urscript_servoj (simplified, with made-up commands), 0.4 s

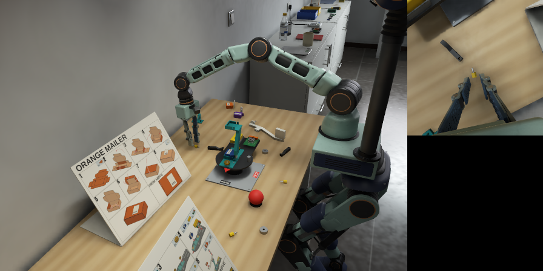R joints 8 63 27 61 -22 69 -147, 636 71 38, -14 4 -99, 28 96 0, 29. Torso joints 287. Base. Camera -34 1288 865, 39 -77 -50, -90 -43 -4
servoj([0.1358, 1.0927, 0.4737, 1.0614, -0.3892, 1.2066, -2.5584])
rq_move(202)
set_torso([0.287])
set_base([0.000, 0.000, 0.0000])

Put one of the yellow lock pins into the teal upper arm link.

servoj([0.1340, 1.1147, 0.4678, 1.0737, -0.3959, 1.1721, -2.5531])
